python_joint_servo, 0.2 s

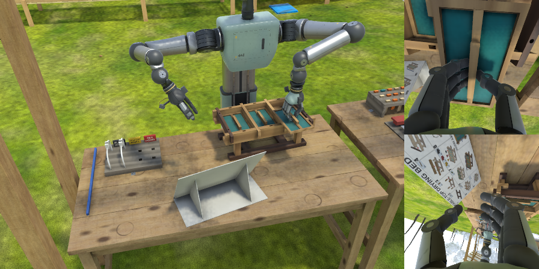R joints 127 95 -113 115 -74 24 -62, 451 -387 383, 29 51 -81, -95 9 -29, 34, tips 0 -27 145, 23 25 147, 0 25 147, -23 25 147. L joints 105 37 -113 130 -70 0 94, 395 144 250, 0 -4 -100, -7 100 -4, 8, tips 0 15 144, 23 -11 146, 0 -11 147, -23 -11 146. Torso joints 829. Base. Camera 1800 -543 1251, -80 12 -59, 19 98 -6
right.servo_j([2.217, 1.655, -1.977, 2.013, -1.288, 0.425, -1.075])
right.gripper.move(0.034)
right.move_thumb(0.000, -0.027, 0.145)
right.move_index(0.023, 0.025, 0.147)
right.move_middle(0.000, 0.025, 0.147)
right.move_ring(-0.023, 0.025, 0.147)
left.servo_j([1.833, 0.654, -1.970, 2.261, -1.217, 0.005, 1.637])
left.gripper.move(0.008)
left.move_thumb(0.000, 0.015, 0.144)
left.move_index(0.023, -0.011, 0.146)
left.move_middle(0.000, -0.011, 0.147)
left.move_ring(-0.023, -0.011, 0.146)
torso.move(0.829)
base.move(0.000, 0.000, 0.000)

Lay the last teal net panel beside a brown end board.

right.servo_j([2.225, 1.672, -1.966, 2.035, -1.301, 0.421, -1.068])
right.move_thumb(0.000, -0.026, 0.145)
right.move_index(0.023, 0.024, 0.147)
left.servo_j([1.836, 0.664, -1.969, 2.281, -1.218, -0.002, 1.646])
left.gripper.move(0.000)
left.move_thumb(0.000, -0.013, 0.128)
left.move_index(0.023, 0.005, 0.139)
left.move_middle(0.000, 0.006, 0.139)
left.move_ring(-0.023, 0.006, 0.139)
base.move(-0.015, 0.005, 0.000)
